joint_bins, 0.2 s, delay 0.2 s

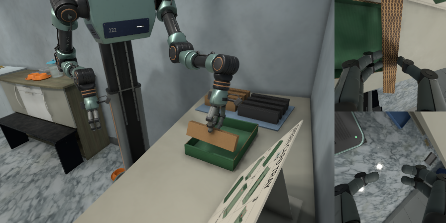R joints -43 7 135 0 -74 22, 261 -266 106, 30 -6 -95, 91 -27 30, 40, tips 0 -29 130, 12 28 131, -12 28 131. L joints 35 -9 59 10 -90 117, 606 90 134, 5 -30 -95, 37 -88 29, 26, tips 0 21 145, 12 -22 146, -12 -21 147. Torso joints 875. Base. Camera 1130 -388 547, -79 44 -43, 52 85 -9

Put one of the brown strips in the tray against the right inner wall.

128 128 128 128 128 128 80 128 128 128 128 128 128 128 128 128 126 127 122 125 139 126 23 128 128 128 128 128 128 128 128 128 128 128 128 128
